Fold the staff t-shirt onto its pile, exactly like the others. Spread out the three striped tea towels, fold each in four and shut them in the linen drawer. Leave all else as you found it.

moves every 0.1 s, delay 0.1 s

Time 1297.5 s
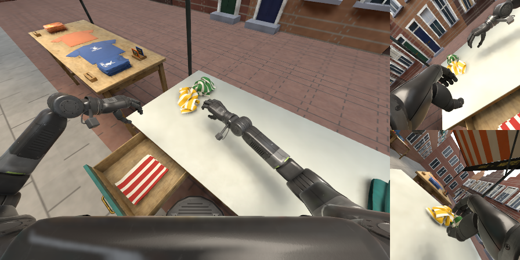C554 R514633377467573560443434549040t515520624i521574625m504575626r487575621l472577609e592613275 L431609347518596519433526431046t515484624i521423625m504423625r487422622l472420609e373590255 E500554

R484516524505498498500
R485516524506498498500
R486516524506498498500
R485517523505498498500
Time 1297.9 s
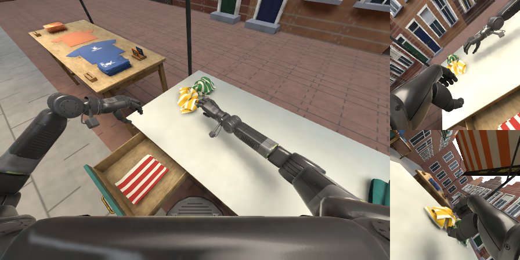C554 R507641389468568566440431541040t515520624i521574625m504575626r487575621l472577609e583606290 L431609347518596519433526431046t515484624i521423625m504423625r487422622l472420609e373590255 E500554

R486515523505499498500
R488513518505499498500
R492508513
R497504506502499500500
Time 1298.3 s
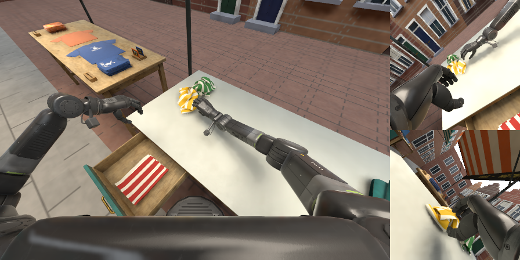C554 R501646397468564570437430535040t515520624i521574625m504575626r487575621l472577609e574602298 L431609346518596519433526431046t515484624i521423625m504423625r487422622l472420609e374589255 E500554

R500500501501500500500
R501499499
hold
hold
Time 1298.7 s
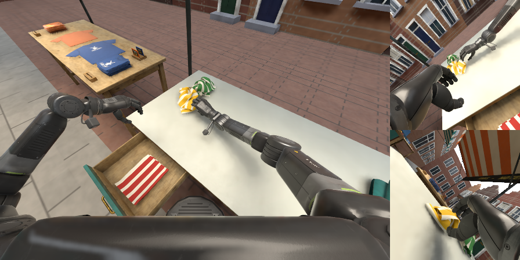C554 R500647399468563571437430533040t515520624i521574625m504575626r487575621l472577609e571601300 L431609346518596519433526431046t515484624i521423625m504423625r487422622l472420609e374589255 E500554

R498499499499503502500t500501500m500499499r500498500l500498500
R496500498499506504500t500508499i500496500m500497499
R493500497498508506500t500502500i500499500m500499500
R493500498498511507500t500508499i500496500m500498500
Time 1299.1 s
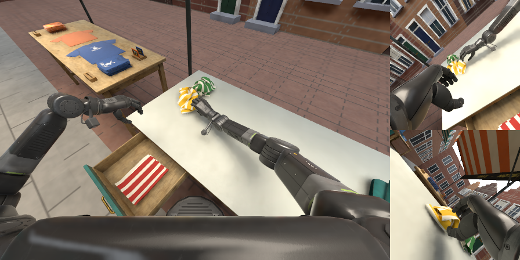C554 R499648399469563572441428538034t515523624i521573625m504573625r487573621l472576609e568605296 L431609346518596519433526431046t515484624i521423625m504423625r487422622l472420609e374589255 E500554

R492500498498512507500t500497501i500500501m500500501
R492500498497512507500i500500501
R492500498497512507500i500501500
R493500498498512507500
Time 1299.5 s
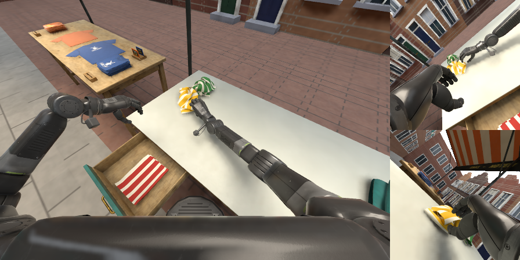C554 R496648399474563573454425548034t515523624i521572626m504573626r487573621l472575609e560613290 L431609346518596519433526431046t515484624i521423625m504423625r487422622l472420609e374589255 E500554

R493500498498512507500
R493500498498512508500e467506486
R492501498498512508500e471502490
R492500498498512507500e473500493
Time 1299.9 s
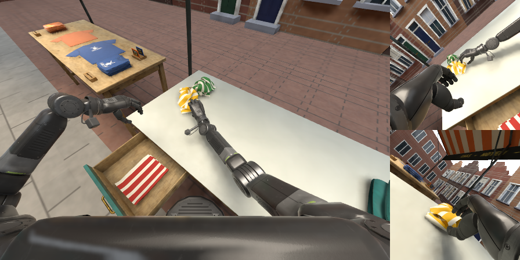C554 R493648398480563575474423558036t515521625i521572625m504573626r487573621l472575609e543618281 L432609347518596519433526431046t515484624i521423625m504423625r487422622l472420609e374590255 E500554

R493501498498510506500e478499495
R496499499498507504500e485498498
R498499499499504502500e492498499
R500499499
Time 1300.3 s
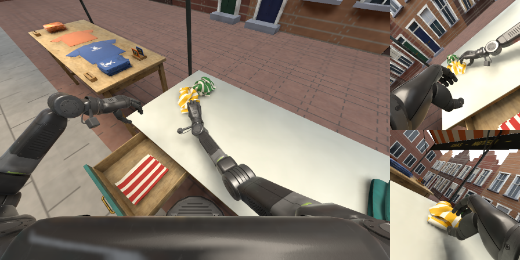C554 R490649398485564575487423563036t515521625i521572625m504573626r487573621l472575609e538618280 L432609347519596519433526431046t515484624i521423625m504423625r487422622l472420609e374590255 E500554

hold
hold
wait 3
R501498499
hold
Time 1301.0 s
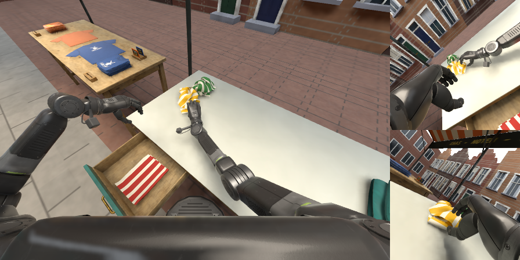C554 R490649398485564575488423563036t515521625i521572625m504573626r487573621l472575609e537618280 L432609347518596519433526431046t515484624i521423625m504423625r487422622l472420609e374590255 E500554

R501498499
hold
hold
hold
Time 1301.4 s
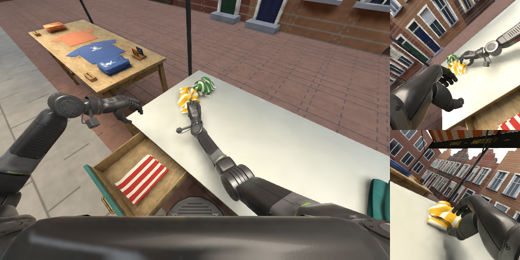C554 R490649398485564575488423563036t515521625i521572625m504573626r487573621l472575609e537618280 L432609347518596519433526431046t515484624i521423625m504423625r487422622l472420609e374590255 E500554

R500500501
R500500504
R501500506
R501500507e504492513
R500500507e504490515
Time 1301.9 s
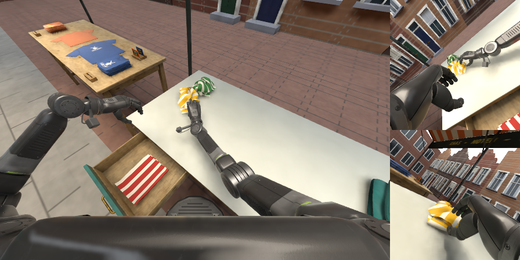C554 R490649400485564575488423563036t515521625i521572625m504573626r487573621l472575609e538616284 L432609347518596519433526431046t515484624i521423625m504423625r487422622l472420609e374590255 E500554

R501499508e502490515
R501500508e500490513
R501499508e499489513
R500499507e498488513
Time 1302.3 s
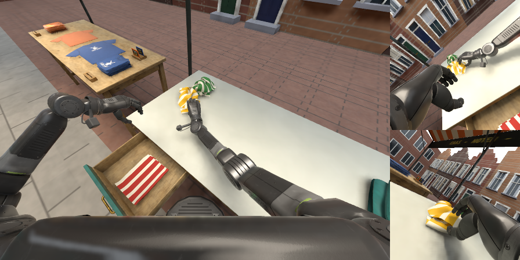C554 R490650403485564575488423563036t515521625i521572625m504573626r487573621l472575609e538611289 L432609346518596519433526431046t515484624i521423625m504423625r487422622l472420609e374589255 E500554

R501498507e497487512
R501498507e496487512
R501496507e496487511
R501496506
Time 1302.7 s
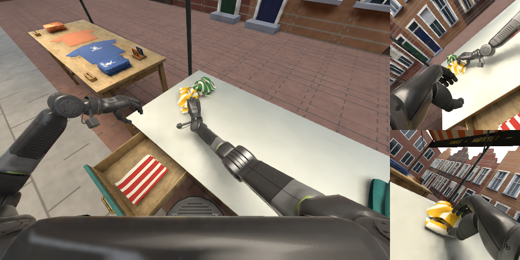C554 R490649406485564575488423563036t515521625i521572625m504573626r487573621l472575609e537607293 L432609346518596519433526431046t515484624i521423625m504423625r487422622l472420609e374590255 E500554

R501497504
hold
R501498499
hold
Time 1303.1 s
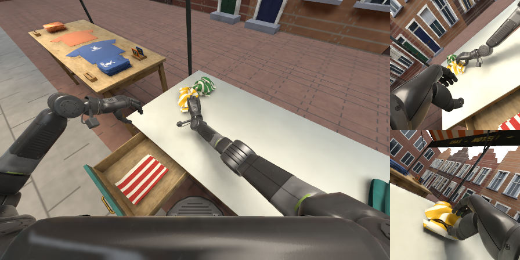C554 R490649409485564575488423563036t515521625i521572625m504573626r487573621l472575609e536604296 L432609346518596519433526431046t515484624i521423625m504423625r487422622l472420609e374590255 E500554

hold
R501499499
hold
hold
R503499499 B500500502
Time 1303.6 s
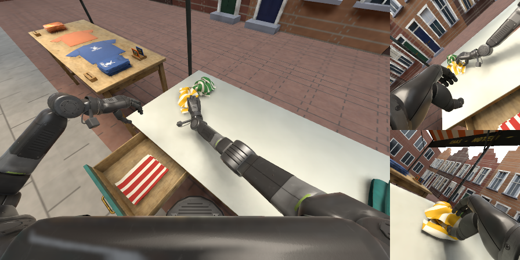C554 R490649409485564575488423563036t515521625i521572625m504573626r487573621l472575609e536604296 L432609346518596519433526431046t515484624i521423625m504423625r487422622l472420609e374590255 E500554

R507499499500501500500 B500500505
R513499499500502500500 B500500510
R518498499500503500500 B500500514
R522498500500503500500 B500500517
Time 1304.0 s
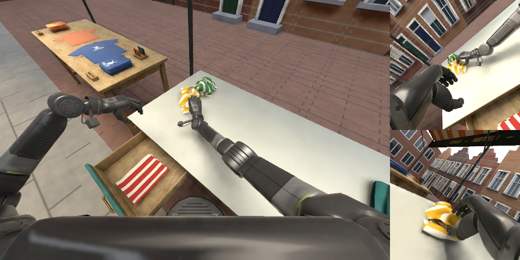C554 R492649409486564575489423563036t515521625i521572625m504573626r487573621l472575609e538606295 L432609346518596519433526431046t515484624i521423625m504423625r487422622l472420609e374590255 E500554

R523499499500504500500 B500500518
R522499499501504500500 B500500517
R518499498500503500500 B500500515
R514498499500502500500 B500500511
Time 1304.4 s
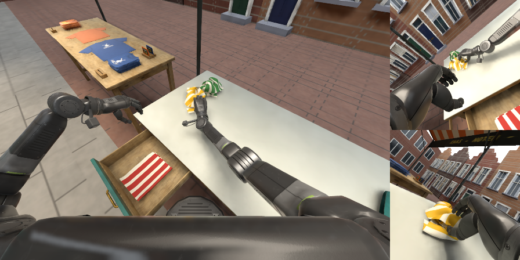C554 R502649409491564576492423564036t515521625i521572625m504573626r487573621l472575609e544611291 L432609346518596519433526431046t515484624i521423625m504423625r487422622l472420609e374590254 E500554

R508499499 B500500506
hold
hold
R500501501
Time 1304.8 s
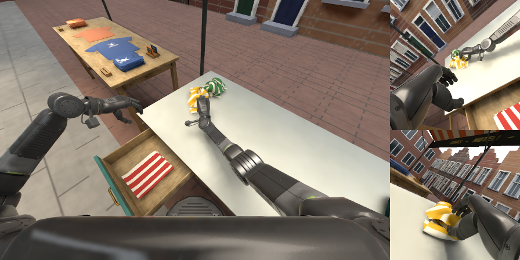C554 R505649409492565576493424564036t515521625i521572625m504573626r487573621l472575609e545612291 L432609347518596519433526431046t515484624i521423625m504423625r487422622l472420609e374590255 E500554

R501503503
R501505504
R502504504
R501501503
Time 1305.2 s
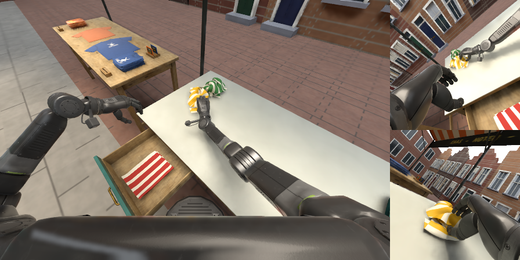C554 R505651410492564576493424564036t515521625i521572625m504573626r487573621l472575609e544609293 L432609346518596519433526431046t515484624i521423625m504423625r487422622l472420609e374590255 E500554

hold
R501499499
hold
hold
hold
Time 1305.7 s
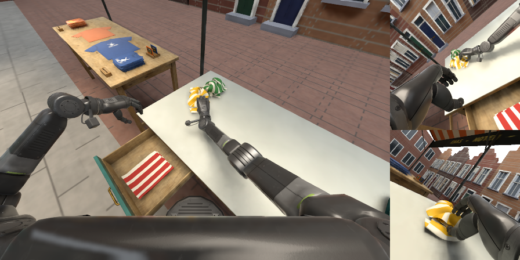C554 R505651411492564576493424564036t515521625i521572625m504573626r487573621l472575609e543607295 L432609346518596519433526431046t515484624i521423625m504423625r487422622l472420609e374590255 E500554

Rt500503500i500497500m500496500r500498500l500497500
Rt500506500i500495500m500494500r500496500l500494500
Ri500495500m500494500
Rt500505500i500494500m500494500r500496500l501495500
Rt500505500i500495500m500494500r500496500l501495500
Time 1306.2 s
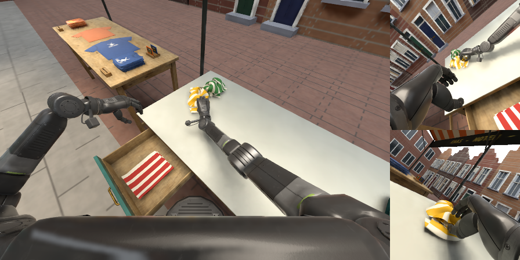C554 R505651411492564576493424564024t515527625i521566626m504566626r487569621l472569609e543607295 L432609346518596519433526431046t515484624i521423625m504423625r487422622l472420609e374590255 E500554

Rt500505500i500494500m500494500r500496500l500495500
Rt500505500i500494500m500494500r500496500l500495500
Rt500505500i500494500m500494500r500496500l500496500
Rt500505500i500494500m500493500r500496500l500495500
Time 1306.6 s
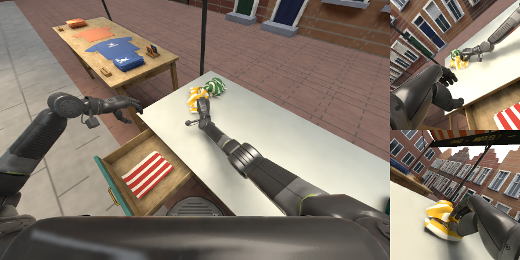C554 R505651411492564576493424564011t515533625i521559626m504558626r487563621l472563609e543607295 L432609346518596519433526431046t515484624i521423625m504423625r487422622l472420609e374590255 E500554

Rt500505500i500494500m500493499r500496500l500495500
Rt500505500i500494500m500493499r500496500l500495500
Rt500505499i500493499m500494499r500496500l500495500
Rt500506500i500493499m500495500r500496500l500495500
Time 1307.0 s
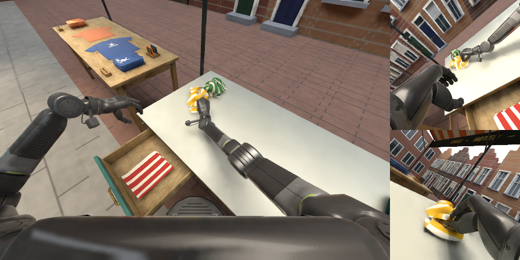C554 R505651411492564576493424564000t516538625i521552626m504550625r487558621l472557609e543607295 L432609346518596519433526431046t515484624i521423625m504423625r487422622l472420609e374590255 E500554

Rr500496500l500495500
Rt499506500r500496500l500495500
Rt500508499r500496500l500495500
Rt500511496i499495498m501496498r500492500
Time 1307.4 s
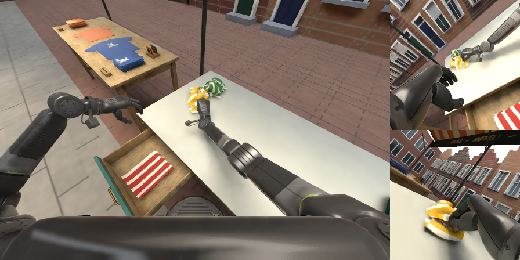C554 R505651411492564576493424564000t515539626i521549625m504549627r487554621l472551609e543607295 L432609346518596519433526431046t515484624i521423625m504423625r487422622l472420609e374590255 E500554

Rt502522491i498489495m501492496
Rt503535484i498483492m501489494
Rt504537483i498482492m501489494
hold
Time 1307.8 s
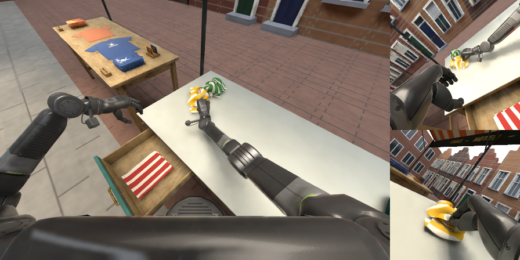C554 R505651411492564576493424564000t514542625i520549625m502548626r487547621l472548609e543607295 L432609346518596519433526431046t515484624i521423625m504423625r487422622l472420609e374590255 E500554

hold
hold
hold
R501495497e506503498
R502490496e512508494
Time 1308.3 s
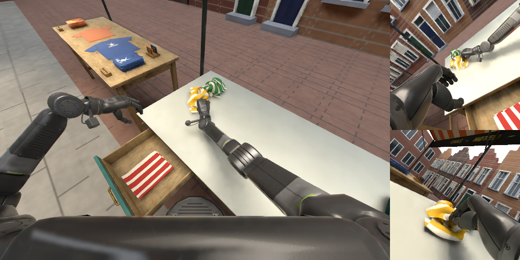C554 R505651411492564576493424564000t513548624i522549625m503545625r487547621l472548609e544608294 L432609346518596519433526431046t515484624i521423625m504423625r487422622l472420609e374589255 E500554

R502485494e514512490
R502482493e514513489
R501481491e513511489
R502481491e510510489
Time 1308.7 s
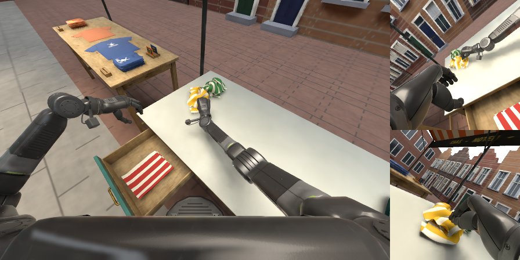C554 R505645409492565576493424564000t513548624i522549625m503545625r487547621l472548609e550613290 L432609346519596519433526431046t515484624i521423625m504423625r487422622l472420609e374589255 E500554

R502481492t502496501i499501500m501505501r500504500l501504500e507509489
R503483492
R502485493
R501488495t500499499
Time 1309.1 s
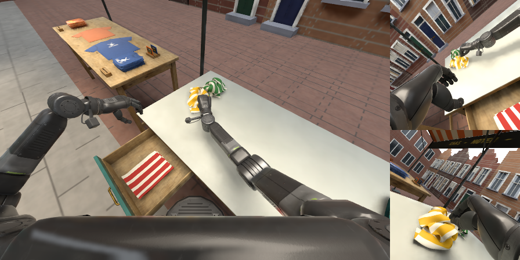C554 R506639406492565576493424564000t515546624i522553626m504547625r487550621l473551609e552616287 L431609346518596519433526431046t515484624i521423625m504423625r487422622l472420609e374590255 E500554

R501493497t500502498i499496498m500502500
Rt500500499i499497499
Rt500501500i499497499m499503501
Rt500501499i500496499
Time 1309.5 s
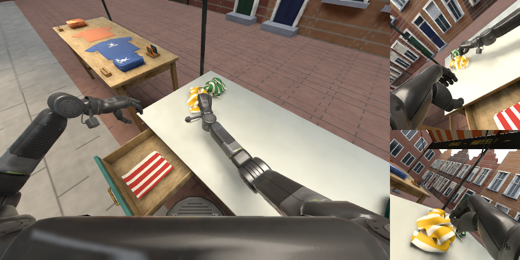C554 R506636405492565576493424564000t515546623i522553626m503548624r487551621l473552609e553617285 L431609347518596519433526431046t515484624i521423625m504423625r487422622l472420609e374590255 E500554

Ri500496499
Rt500500499i500497499
Ri499497499
B500500507
B500500522
B500500537
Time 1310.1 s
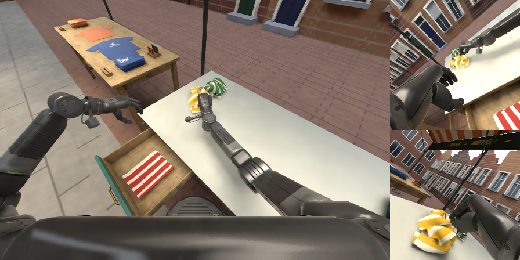C554 R506636405492565576493424564000t514544623i522552626m503550625r487551621l473552609e553617285 L431609346518596519433526431046t515484624i521423625m504423625r487422622l472420609e374590256 E500554

B500500544
B500500539
B500500524
hold
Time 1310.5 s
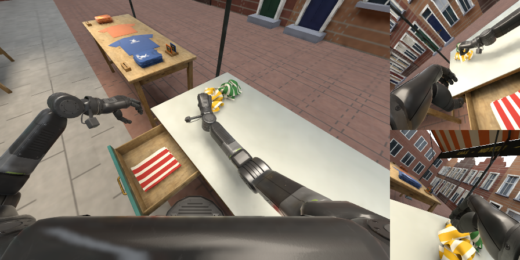C554 R506636405492564576493424564000t514544623i522552626m503550625r487551621l473552609e553617285 L431609347519596519433527431046t515484624i521423625m504423625r487422622l472420609e374589256 E500554

hold
hold
Rm500499500
hold
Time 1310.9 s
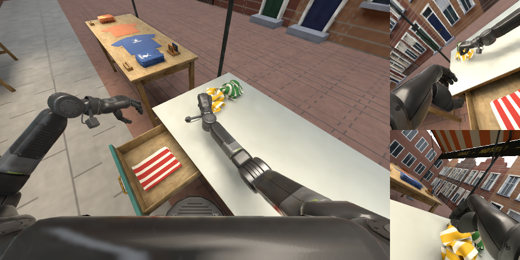C554 R506636405492565576493424564000t514544623i522552626m503550625r487551621l473552609e553617285 L432609346518596519433526431046t515484624i521423625m504423625r487422622l472420609e374590255 E500554

hold
hold
R500497500501499500500m501500499
R497493501502497500500
R492487503504493500500
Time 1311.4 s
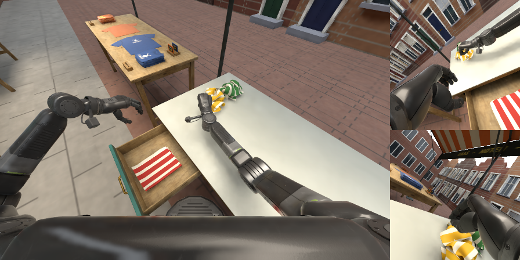C554 R506636405492564576493423564000t514544623i522552626m503550625r487551621l473552609e553616285 L431609347518596519433526431046t515484624i521423625m504423625r487422622l472420609e374590255 E500554

R487483504505490499500m500499500e500496506
R483481503506487498500e499495507
R479480502505483497500e500493508
R478483500503481496500e502491510
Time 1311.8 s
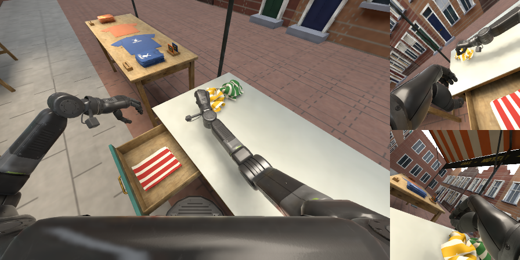C554 R500630407482559579483419557000t514544623i522552626m504550625r487551621l473552609e553615288 L431609346518596519433526431046t515484624i521423625m504423625r487422622l472420609e374589255 E500554

R479489498500480493500e502490511
R482497495495480490500i500499499
R487504494491482488500e503488513
R495512494487485486500i500499500e504487513
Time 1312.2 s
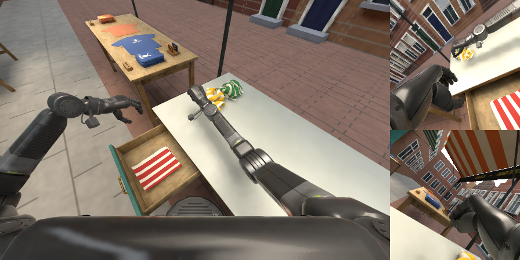C554 R489626405466564569457424549000t514544623i522552626m503550625r487551621l473552609e554610293 L431609346518596519433526431046t515484624i521423625m504423625r487422622l472420609e374589255 E500554

R506517496485490483500e503486513
R516520496482495482500
R526519498481500482500
R533518499482505482500
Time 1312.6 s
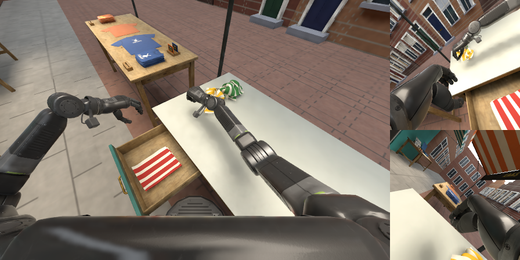C554 R491634403474582551437446555000t514544623i522552626m503550625r487551621l473552609e555606297 L431609346518596519433526431046t515484624i521423625m504423625r487422622l472420609e374589255 E500554

R537514500484508482500
R537509500486510484500i500498499e500490508
R535505500489511487500e499492506
R529503499492510489500e499494505
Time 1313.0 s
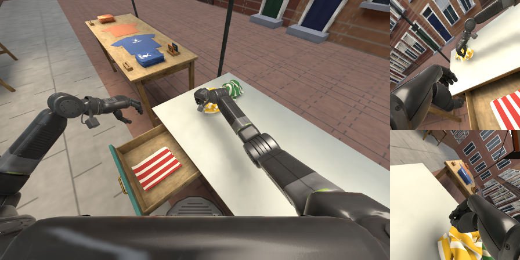C554 R507641403500595530434478571000t514544623i522552626m503550625r487551621l473552609e556601301 L431609346518596519433526431046t515484624i521423625m504423625r487422622l472420609e374590255 E500554

R523500499494508492500
R514499499496505495500
hold
R501498499
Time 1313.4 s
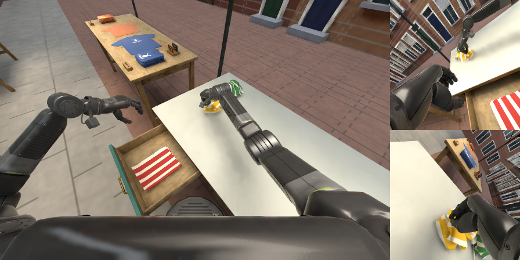C554 R517642402515597520441493581000t514544623i523552626m503550625r487551621l473552609e556598303 L431609346518596519433526431046t515484624i521423625m504423625r487422622l472420609e374589255 E500554

hold
R501499499
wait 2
R501501499l500501500
R501503499t500495501i501504501m500505501r500506501l498506501
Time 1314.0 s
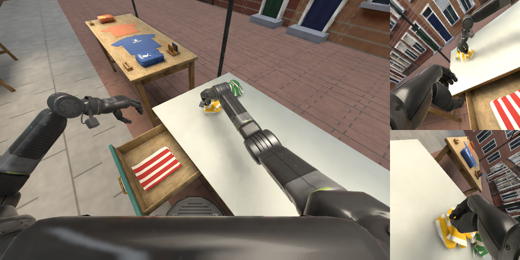C554 R517642402515597520441493580000t514544623i523552626m503550625r487551621l473553609e556599303 L431609346518596519433526431046t515484624i521423625m504423625r487422622l472420609e374589255 E500554

R501505499t500481502i501516502m499515501r500515501l498517502
R501506499t500476501i500526501m500525500r500524501l499521501
R501507499t500476500i499522499m501524500r501518500l501520499
R501507499501501500500i498513498m501514499
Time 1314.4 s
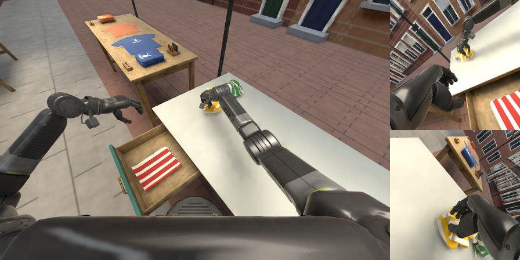C554 R517645402515597520441493580031t514525624i523571627m503569626r487570623l471571611e556599303 L431609346518596519433526431046t515484624i521423625m504423625r487422622l472420609e374589255 E500554

R501507499t500493500r500506499l501507499
R501508499
R501507499
R500507499i500499500
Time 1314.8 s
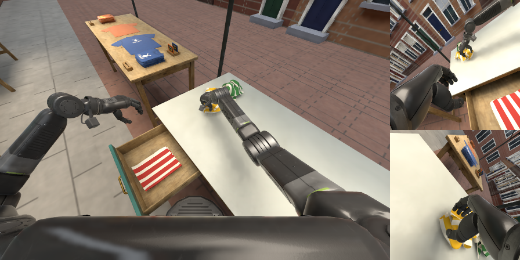C554 R518648403516597521442492581050t514514624i521579626m504578625r487578622l472581610e555600302 L431609346518596519433526431046t515484624i521423625m504423625r487422622l472420609e374589255 E500554

R500506499t501501500
R501504499
hold
hold
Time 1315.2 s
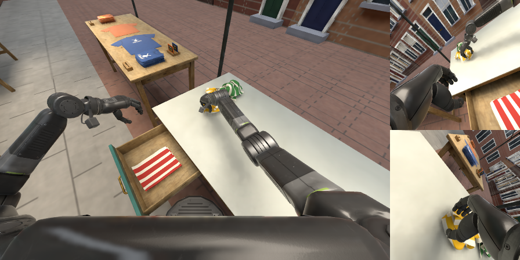C554 R517651403515597521442492581049t515515624i521579626m504578625r487579622l472581610e554600302 L431609346518596519433526431046t515484624i521423625m504423625r487422622l472420609e374589255 E500554

hold
R501501499
R501503499
R500506499499500500500
R501507499
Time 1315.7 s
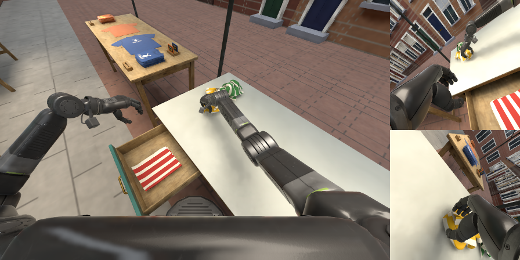C554 R517652402516597520442493581049t515515624i521579626m504578625r487579622l472581610e554600302 L431609346518596519433526431046t515484624i521423625m504423625r487422622l472420609e374589255 E500554

R501507500499500500500
R502508500499500500500
R501507500499500500500
R501507499499501500500
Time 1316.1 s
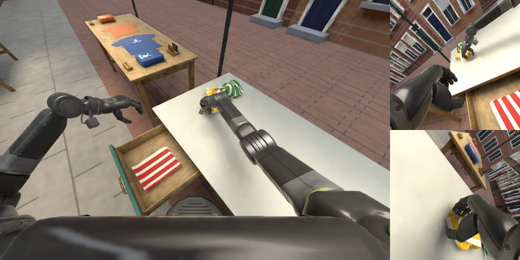C554 R518656403516597518442494581049t515515624i521579626m504578625r487579622l472581610e553599303 L431609346518596519433526431046t515484624i521423625m504423625r487422622l472420609e374589255 E500554

R500505499499501500500
R501504499499500500500
hold
hold
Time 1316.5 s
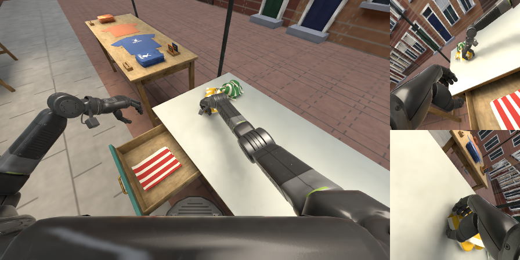C554 R517658403516597517442495581049t515515624i521579626m504578625r487579622l472581610e551597304 L431609346518596519433526431046t515484624i521423625m504423625r487422622l472420609e374589255 E500554

hold
Rt500505500i500494499m500495500r500495500l500496500
hold
Ri500495500r500495500
R501501499t501504500i500496500m500495500r500495500l500496500
